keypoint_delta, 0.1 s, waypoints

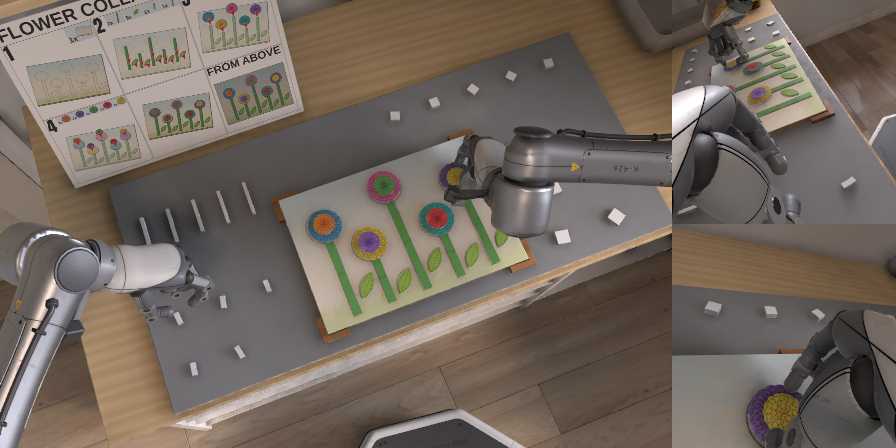R 199 1050 431, -28 96 6, 20 0 98, 21, tips 15 25 122, 17 77 124, 7 47 79, -11 43 70. L -219 940 187, 12 96 -26, -91 0 -41, 9, tips 17 -33 122, 18 -69 124, 7 -47 80, -11 -43 71. Base. Camera 1089, 0 95 31, 100 0 0

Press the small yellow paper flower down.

R502496520499500496501500504t500500500i500500500m500500501r500500501 L501500500495499498503499502t500499500i500500500m501500499r500499499 B500500500
